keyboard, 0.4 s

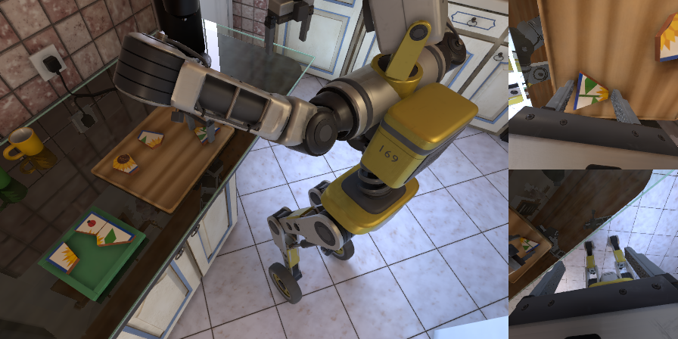R 101 423 727, 0 100 0, 81 0 59, 110. L -140 625 578, 0 100 0, -80 0 60, 69. Base. Camera 1551, 2 82 58, 100 -3 0

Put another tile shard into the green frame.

L> f1 x17
